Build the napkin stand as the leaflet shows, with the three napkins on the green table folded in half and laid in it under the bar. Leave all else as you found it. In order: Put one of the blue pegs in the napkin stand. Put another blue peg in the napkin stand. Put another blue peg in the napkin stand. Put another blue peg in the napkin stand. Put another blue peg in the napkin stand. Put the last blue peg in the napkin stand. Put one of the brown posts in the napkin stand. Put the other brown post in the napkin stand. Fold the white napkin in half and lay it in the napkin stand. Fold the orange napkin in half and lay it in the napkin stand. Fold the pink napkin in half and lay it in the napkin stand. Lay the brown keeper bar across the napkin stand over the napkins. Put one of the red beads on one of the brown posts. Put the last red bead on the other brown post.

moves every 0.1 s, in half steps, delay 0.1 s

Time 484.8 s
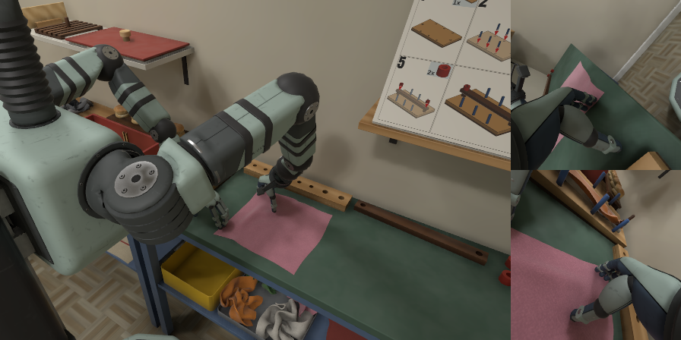C536 R511671449502600496456505590070t513500604i518583605m502584605r490584602e517563392 L470671429501600499415501552075t513502604i518416606m503413605r489417602e405574469

R479502513t500506500i500490500m501488500r500489500 L490502504t500492500i500508499r500511500
R479502513t500506500i500490500m501493500r500494500 L489504506t500494500i500508499m500498500r500506500
R480502514t500511500i500496500m501498500r500494500 L490504504t500495500r500505500
R480502514t500502500i501500500m500500501r500499500 L490504504i500505500
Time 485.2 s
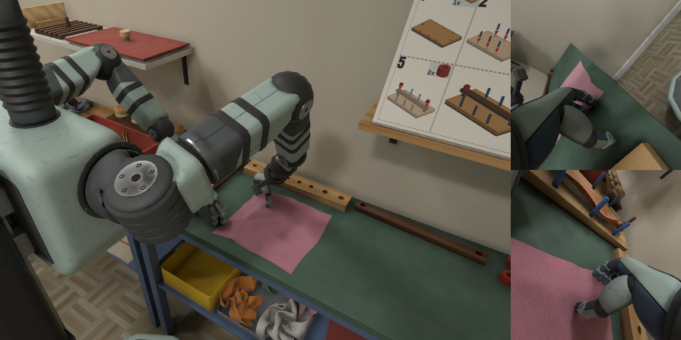C536 R508671452502600496456505590049t513509604i517569605m503573605r490574602e515563394 L468671430501600500415501552062t513493604i518427605m503410605r489427602e404574470

R480502514i501500500m500497500r500497500 L490504504t500489500i500504501m500504501r500497500
R480504514i501501500r500497500 L490502504t501480498i500509500m500508501
R482502513m500498500 L492502503t502473494i500513499m500511501
R486502509i501504500 L494504503t502476494i500514498m500512501r500501500
